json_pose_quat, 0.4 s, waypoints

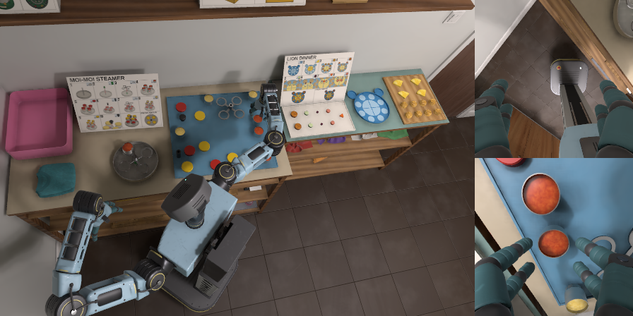R 158 -750 95, 0 0 -100, 92 39 0, 53, tips 19 -34 131, 19 35 131, -19 35 131, -19 -35 131. L 328 178 348, 0 0 -100, 0 -100 0, 112, tips 19 66 131, 19 -66 131, -19 -66 131, -19 66 131. Base. Camera -116 271 1607, 13 -43 -89, -83 -54 14
{"right": {"position": [0.158, -0.750, 0.095], "rotation": [0.001, 0.550, 0.835, 0.001], "gripper": 0.053, "thumb": [0.019, -0.034, 0.131], "index": [0.019, 0.035, 0.131], "middle": [-0.019, 0.035, 0.131], "ring": [-0.019, -0.035, 0.131]}, "left": {"position": [0.328, 0.178, 0.348], "rotation": [0.001, -1.000, 0.000, 0.001], "gripper": 0.112, "thumb": [0.019, 0.066, 0.131], "index": [0.019, -0.066, 0.131], "middle": [-0.019, -0.066, 0.131], "ring": [-0.019, 0.066, 0.131]}, "base": [0.000, 0.000, 0.000]}

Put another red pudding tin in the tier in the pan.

{"right": {"position": [0.158, -0.751, 0.045], "thumb": [0.019, -0.035, 0.131]}, "left": {"rotation": [0.000, -1.000, 0.000, 0.000]}}
